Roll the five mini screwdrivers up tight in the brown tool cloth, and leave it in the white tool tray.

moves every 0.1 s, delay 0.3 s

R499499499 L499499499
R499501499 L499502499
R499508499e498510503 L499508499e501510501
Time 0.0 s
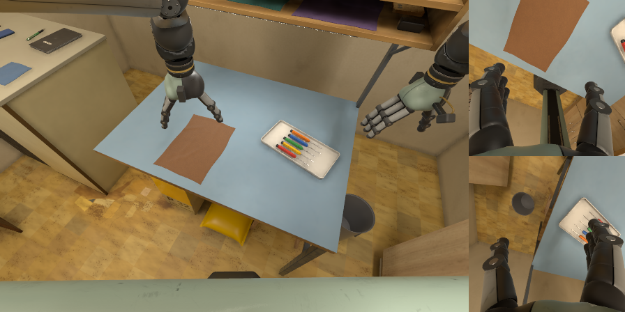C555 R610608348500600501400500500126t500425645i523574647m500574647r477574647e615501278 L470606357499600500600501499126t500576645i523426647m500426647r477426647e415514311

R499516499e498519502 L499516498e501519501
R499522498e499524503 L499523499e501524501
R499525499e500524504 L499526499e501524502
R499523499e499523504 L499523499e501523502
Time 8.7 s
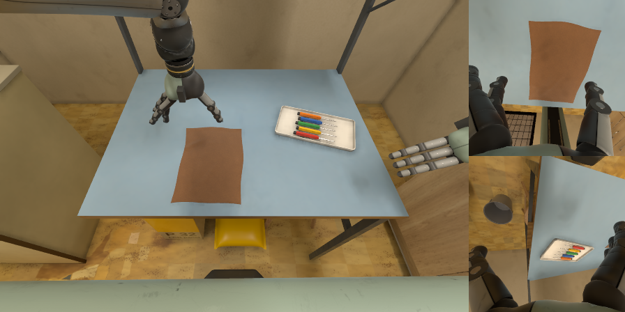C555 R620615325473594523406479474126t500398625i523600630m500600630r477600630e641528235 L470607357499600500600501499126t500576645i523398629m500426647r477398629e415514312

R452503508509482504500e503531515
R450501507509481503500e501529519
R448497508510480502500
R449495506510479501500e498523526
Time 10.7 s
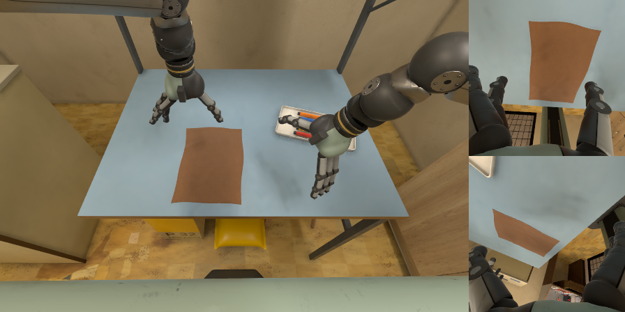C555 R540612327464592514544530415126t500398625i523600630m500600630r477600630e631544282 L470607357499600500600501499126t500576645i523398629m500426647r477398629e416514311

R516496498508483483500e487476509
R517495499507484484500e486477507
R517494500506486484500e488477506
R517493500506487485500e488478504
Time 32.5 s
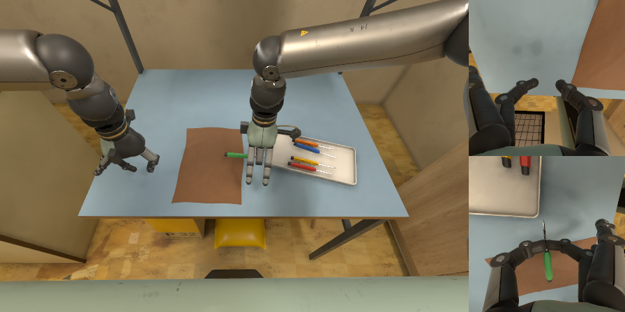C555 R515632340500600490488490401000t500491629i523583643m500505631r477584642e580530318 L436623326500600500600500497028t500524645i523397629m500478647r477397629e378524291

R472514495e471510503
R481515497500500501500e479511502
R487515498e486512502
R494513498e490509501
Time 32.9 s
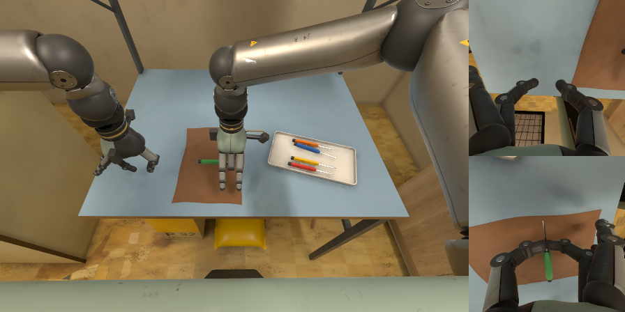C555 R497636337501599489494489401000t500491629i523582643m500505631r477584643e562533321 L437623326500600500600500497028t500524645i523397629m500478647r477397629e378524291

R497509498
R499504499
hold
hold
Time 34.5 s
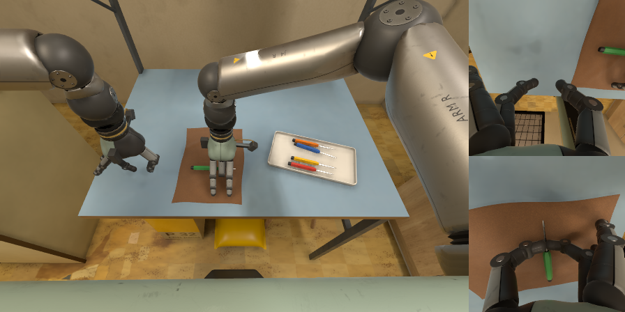C555 R491642337500599489494489401000t500491629i523582643m500505631r477584642e555538322 L437623326500600500600500497028t500524645i523397629m500478647r477397629e378524291

Rt500494500i500512492m500507500r500510493
Rt500493500i500512492m500508500r500512492
Rt500495500i500510493r500512491
Ri500510492r500509493
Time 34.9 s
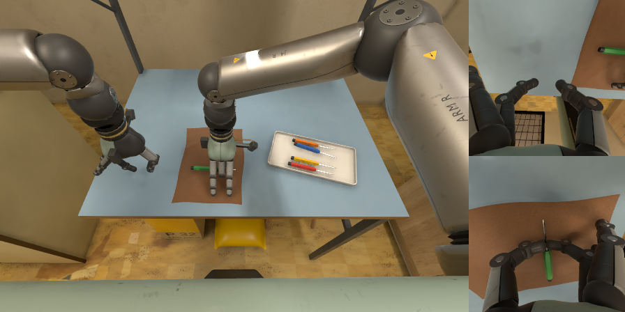C555 R491642337500599489494489401000t500489629i523583643m500507631r477585642e555538322 L437623326500600500600500497028t500524645i523397629m500478647r477397629e378524291

Ri500508494r500506495
hold
hold
Ri500501499
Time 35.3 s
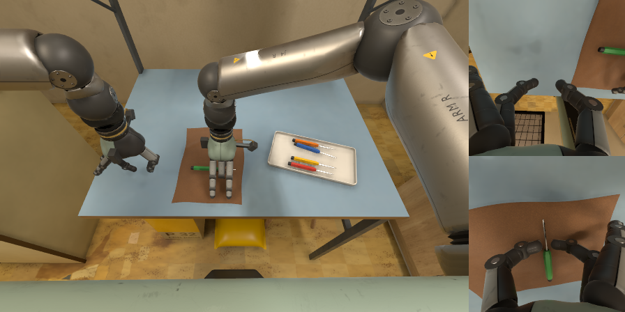C555 R491642337500599489494489401013t500484629i523597634m500514631r477599633e555538322 L437623326500600500600500497028t500524645i523397629m500478647r477397629e378524291

hold
R501498500
R501496501
R501492501
R502488500
R506486499500501500500
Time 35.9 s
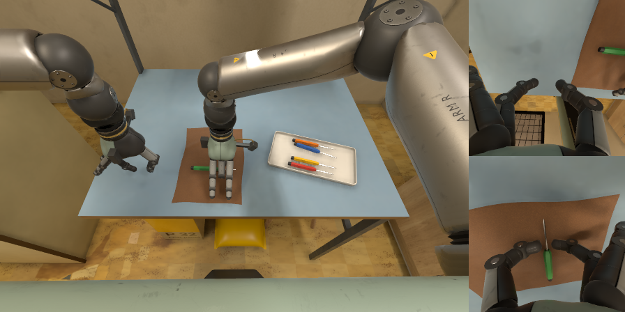C555 R491642337500599489494489401014t500483629i523602629m500514631r477602630e555538322 L437623326500600500600500497028t500524645i523397629m500478647r477397629e378524291

R512485499r500500499
R523485499501502500500
R533486500501504500500r500501499
R541490501500505500500
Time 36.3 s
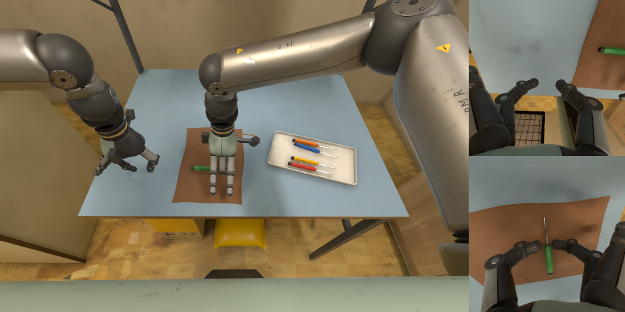C555 R493637337500599489493489401014t500483629i523602629m500514631r477602630e557535322 L437623326500600500600500497028t500524645i523397629m500478647r477397629e378524291

R547495501500504500500
R550499501500504500500
R550500501500504500500e542497489
R551499501501504500500e541496486
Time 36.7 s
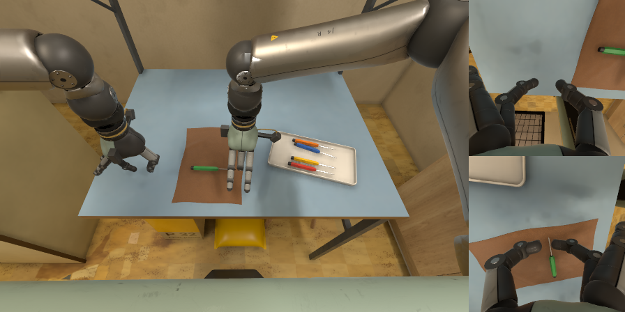C555 R508632338499600490487490401014t500483629i523602629m500514631r477603628e570532320 L437623326500600500600500497028t500524645i523397629m500478647r477397629e378524291

R550499501501504500500e540498484
R551500500500504500500e537500483
R551499501500504500500
R551499501500504500500
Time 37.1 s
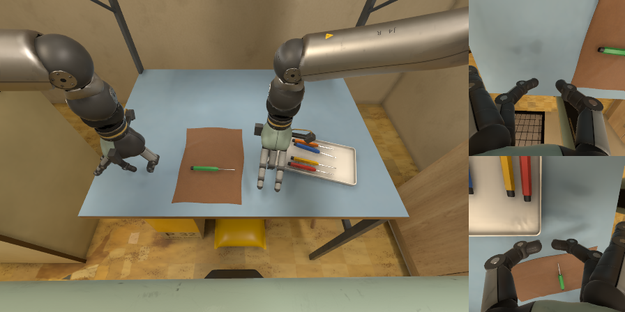C555 R529632339498600491482491402014t500483629i523602629m500514631r477603629e589530315 L436623326500600500600500497028t500524645i523397629m500478647r477397629e378524291

R550500500500504499500
R545502501501504499500
R538507501501503500500
R532511500500503500500
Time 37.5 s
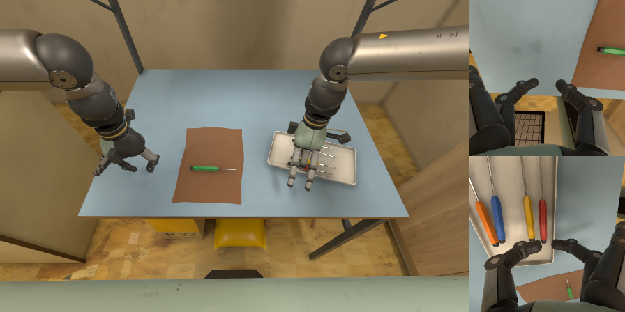C555 R551632339497600492476491403014t500483629i523602629m500514631r477603629e606530306 L436623326500600500600500497028t500524645i523397629m500478647r477397629e378524291

R527513500500502499500e511506492
R517509500e505502496
R506503500e502501499
Re498500502
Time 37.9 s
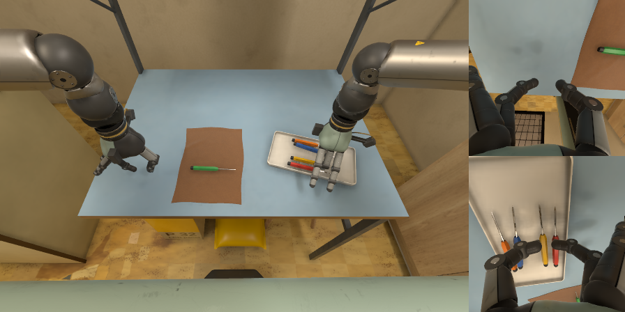C555 R567636340497600492471492405014t500483629i523602629m500514631r477603629e616533298 L436622326500600500600500497028t500524645i523397629m500478647r477397629e378524291

hold
hold
R500501499500501500500
R499503498
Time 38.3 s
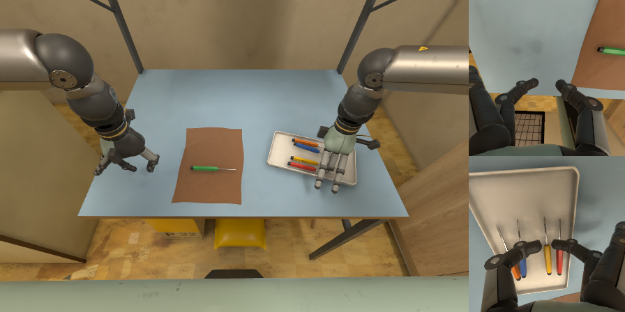C555 R570638340498600492471492405014t500483629i523602629m500514631r477603629e618534297 L436622326500600500600500497028t500524645i523397629m500478647r477397629e378524291

R499504498
R499504499
R500505499
R500505499
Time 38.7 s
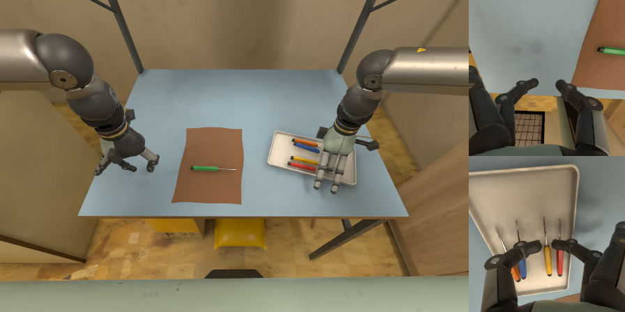C555 R570639340498600492470492405014t500483629i523602629m500514631r477603629e618534297 L436622326500600500600500497028t500524645i523397629m500478647r477397629e378524291

R500505499
R500505499
R500505499
R500504499
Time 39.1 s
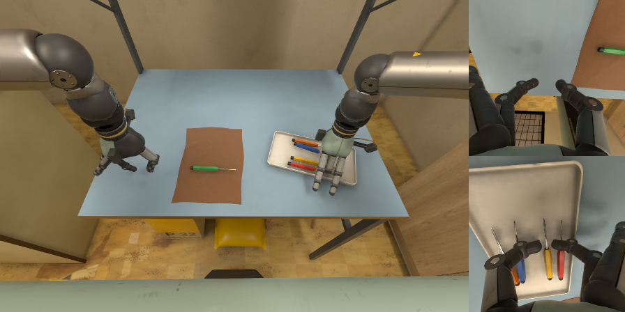C555 R570641340498600492470492405014t500483629i523602629m500514631r477603629e617535298 L436622326500600500600500497028t500524645i523397629m500478647r477397629e378524291

R500503499
R500499499
hold
hold
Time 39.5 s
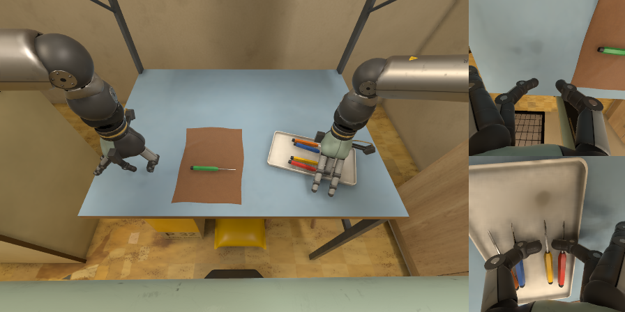C555 R570643340498600493470492405013t500483629i523602629m500514631r477603629e617536298 L436622326500600500600500497028t500524645i523397629m500478647r477397629e378524291

hold
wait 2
Rt500502500m500497500
Rt500505500m500495500
Rm500495500
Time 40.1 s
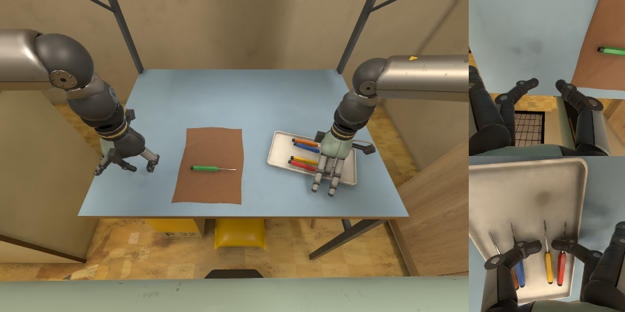C555 R570643340498600492470492405013t500483629i523602629m500514631r477603629e617536298 L436622326500600500600500497028t500524645i523397629m500478647r477397629e378524291

Rt500505500m500495500
Rt500504500m500495500
Rt500504500m500495500
Rt500504500
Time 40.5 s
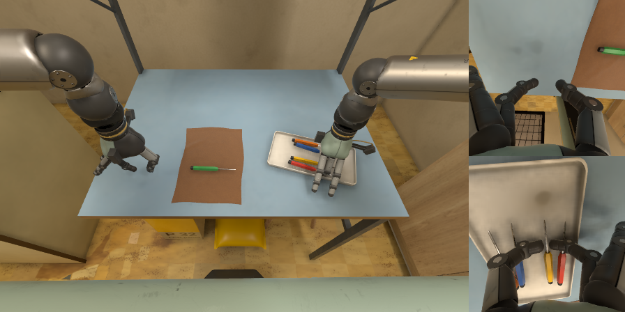C555 R570643340498600492470492405005t500487629i523602629m500510631r477603629e617536298 L436622326500600500600500497028t500524645i523397629m500478647r477397629e378524291

Rt500500499m500498499
Rt500501498i500497503m500496496r500497503
Rt500501498i500494505m500494496r500494505
Rt500503498r500494505
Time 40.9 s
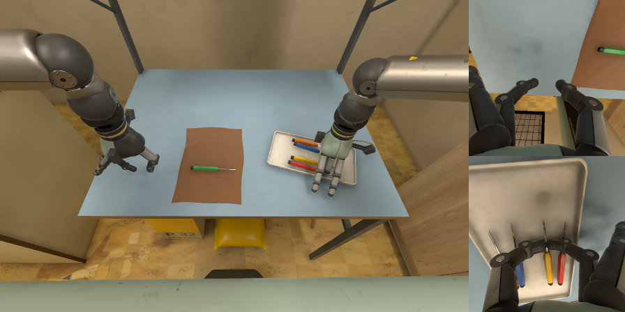C555 R570643340498600492470492405000t500490630i523602629m500507632r477603629e617536298 L436622326500600500600500497028t500524645i523397629m500478647r477397629e378524291

R500499499i500494505r500494505
R500496499i500494505r500494505
R499492499i500494505r500494505
R497489499
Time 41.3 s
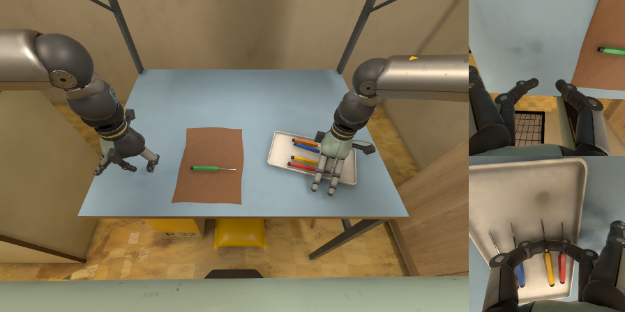C555 R570643340498600492470492405000t500490628i523597634m500505630r477598633e617536298 L436622326500600500600500497028t500524645i523397629m500478647r477397629e378524291

R495487499
R491484499
R484482499
R474483499
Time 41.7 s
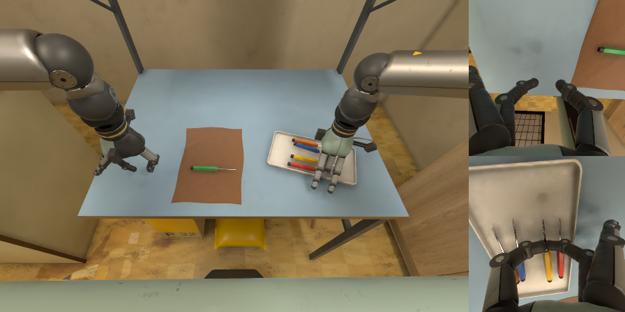C555 R570640340498600493470492405000t500490628i523592638m500505630r477592638e617535298 L436622326500600500600500497028t500524645i523397629m500478647r477397629e378524291

R465486499
R456491499500498500500e473494520
R451496499500495501500e465495523
R448499500499493501500
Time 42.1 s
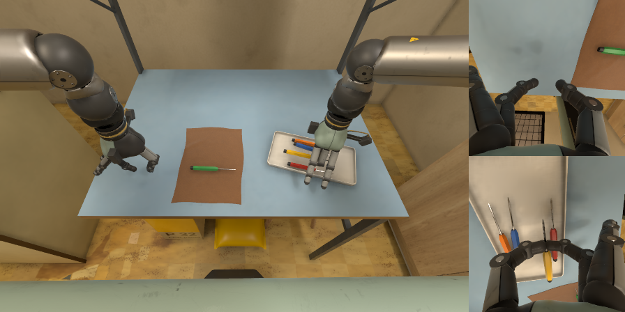C555 R561633340498600493470492405000t500490628i523591639m500505630r477591639e614532300 L436622326500600500600500497028t500524645i523397629m500478647r477397629e378524291

R448500500499493500500
R447501499500493501500
R448501499500493501500
R449500500500494501500
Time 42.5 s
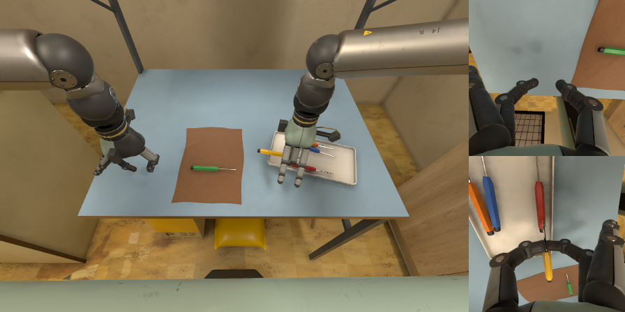C555 R539631340498600491477491403000t500490628i523591639m500505630r477591639e601530309 L436622326500600500600500497028t500524645i523397629m500478647r477397629e378524291

R449501499499494500500e452500513
R450502499499494500500
R454504500500494501500
R462508499
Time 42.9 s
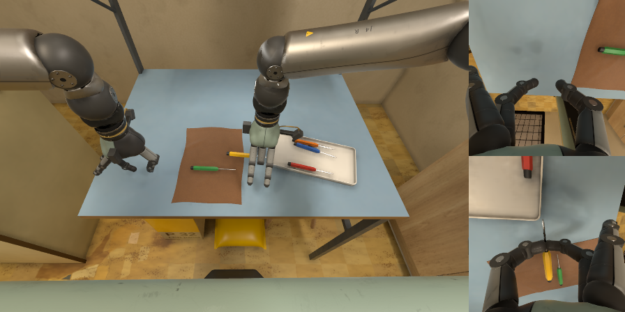C555 R516632340498600491487490401000t500490628i523591639m500505630r477591639e582531317 L436622326500600500600500497028t500524645i523397629m500478647r477397629e378523291

R471513499
R479514499
R486513499
R492512499
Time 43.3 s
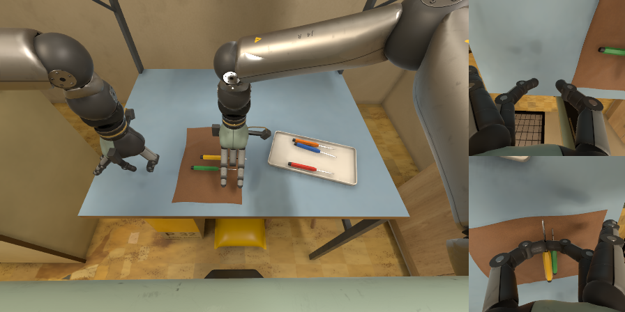C555 R498635340499599489494489401000t500490628i523591639m500505630r477591639e563533321 L437622326500600500600500497028t500524645i523397629m500478647r477397629e378523291

R497510499t500502499m500495497
R499506499
hold
R501499499
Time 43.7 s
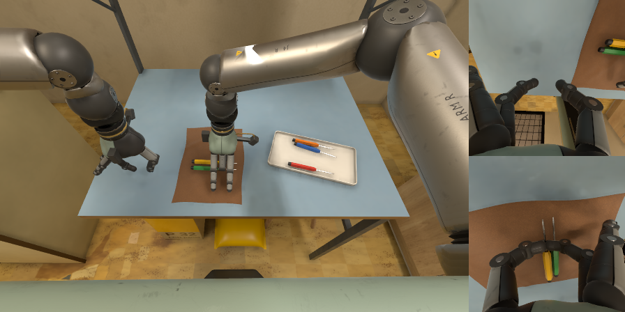C555 R492641340499599490493490401000t500490628i523591639m500505630r477591639e556538322 L437622326500600500600500497028t500524645i523397629m500478647r477397629e378523291

hold
Rm500496498
Rt500501500m500499499
Rt500499500m500501500
hold
Rt500498500m500501500
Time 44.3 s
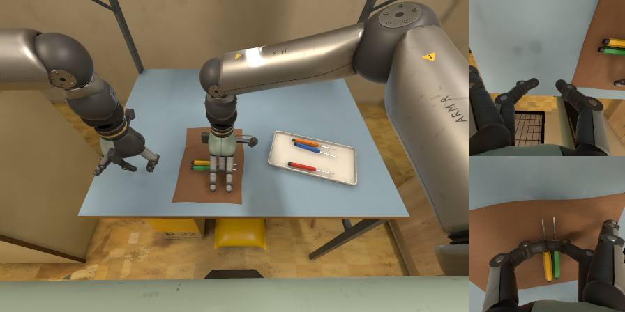C555 R491642341499599490494490401000t500490628i523591639m500505630r477591639e555539322 L437622326500600500600500497028t500524645i523397629m500478647r477397629e378523291

Rm500502500
Rt500496500i500503498m500506500r500503498
Rt500493500i500506495m500509500r500506495
Rt500495500i500509493r500505496
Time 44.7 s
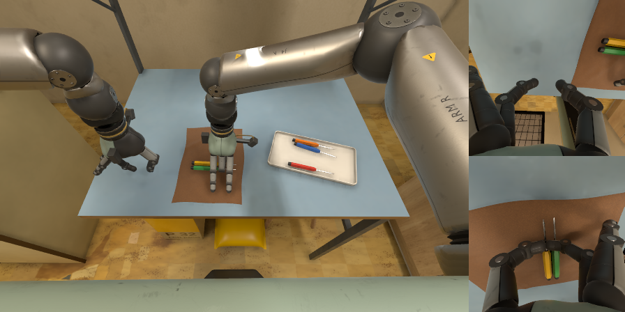C555 R491642341498599490494490401000t500489629i523591639m500505630r477591639e555539322 L437622326500600500600500497028t500524645i523397629m500478647r477397629e378523291

Ri500508494r500504497
Ri500507494r500505496
Rr500504497
Ri500504496r500504497
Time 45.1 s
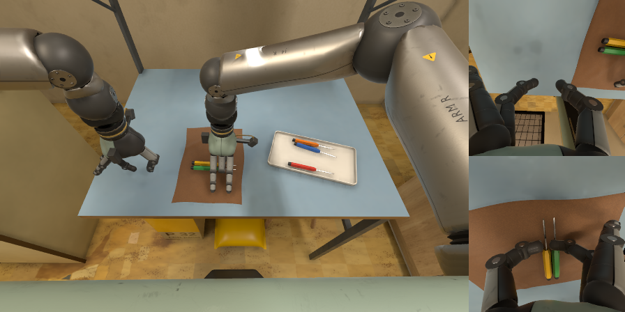C555 R491642341498599490494490401011t500484629i523594637m500513630r477593637e555539322 L437622326500600500600500497028t500524645i523397629m500478647r477397629e378523291

Rr500504497
Rr500504496
R501497500r500504496
R501495501i500506494r500504496
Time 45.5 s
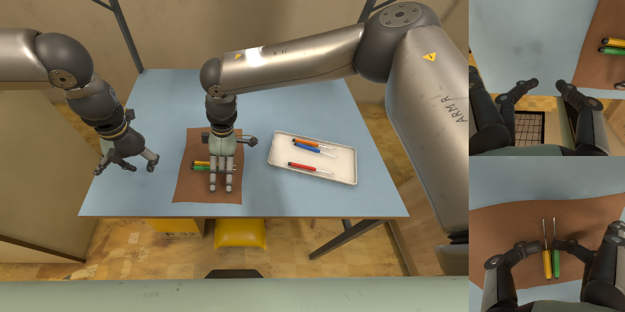C555 R491642341498599490494490401014t500483628i523598633m500515630r477597634e555539322 L437622326500600500600500497028t500524645i523397629m500478647r477397629e378523291

R501491501
R503487500
R507483502501501499500i500504496
R512481505502502499500
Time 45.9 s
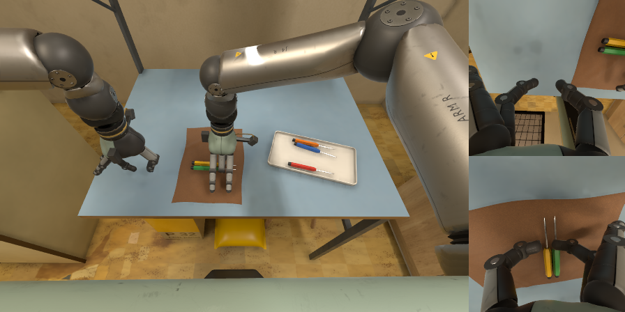C555 R491641341498599490494490401014t500483629i523598633m500515630r477601630e555538322 L437622326500600500600500497028t500524645i523397629m500478647r477397629e378523291

R519478509503502499500
R527479513504503499500
R534485517504504500500
R539492519504504500500i500504496e527491496
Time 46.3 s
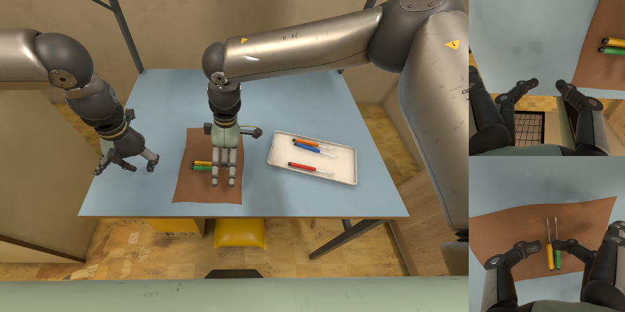C555 R495633343499600492492492401014t500483629i523599633m500515630r477603629e558534321 L437622326500600500600500497028t500524645i523397629m500478647r477397629e378523291

R543496522504503499500
R544498523504503499500
R544499523504504499500
R544499523505504499500i500504496
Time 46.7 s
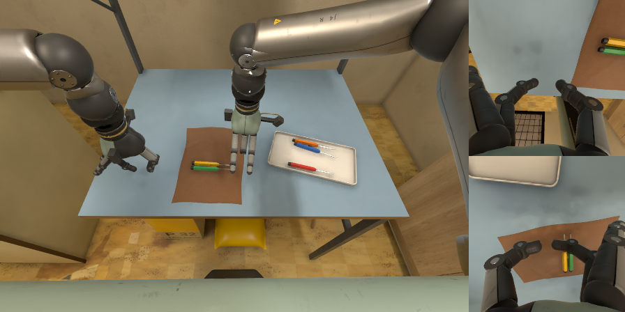C555 R510628351500600498486498401014t500483629i523598633m500515630r477603629e569529320 L437623326500600500600500497028t500524645i523397629m500478647r477397629e378524291

R544499523505503499500
R545500522504503499500
R545500523504504499500e518499493
R545499523504504499500i500506494
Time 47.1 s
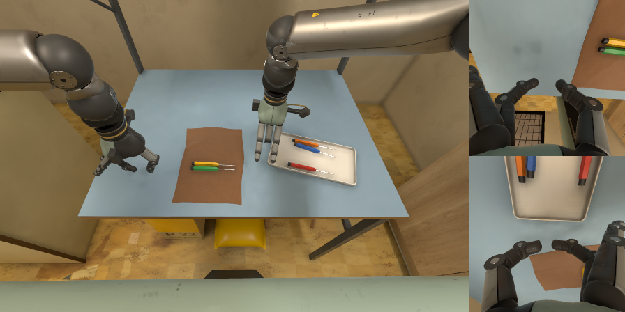C555 R529628362501600505481505402014t500483629i523598633m500515630r477603629e581528317 L436623326500600500600500497028t500524645i523397629m500478647r477397629e378524291

R543498523505503499500
R543500522505503499500
R538504519504503499500i500504496
R532508516503503499500
